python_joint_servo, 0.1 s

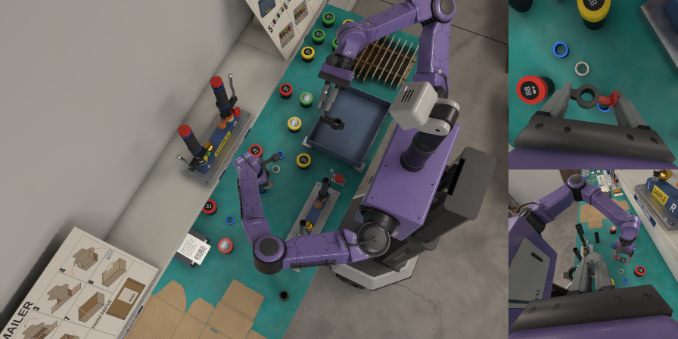R joints 142 68 71 127 139 62 -56, 349 -63 410, 0 85 -53, 100 0 0, 13. L joints 100 40 65 97 92 77 -114, 485 120 62, -16 -26 -95, -66 75 -9, 76. Torso joints 719. Base. Camera 159 531 1556, 24 -26 -94, -89 -45 -10
right.servo_j([2.471, 1.183, 1.237, 2.211, 2.421, 1.085, -0.969])
right.gripper.move(0.013)
left.servo_j([1.753, 0.702, 1.136, 1.689, 1.609, 1.351, -1.988])
left.gripper.move(0.076)
torso.move(0.719)
base.move(0.000, 0.000, 0.000)

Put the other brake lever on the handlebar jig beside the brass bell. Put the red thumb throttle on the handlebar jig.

right.gripper.move(0.000)
left.servo_j([1.690, 0.720, 1.173, 1.561, 1.739, 1.410, -2.055])
left.gripper.move(0.066)
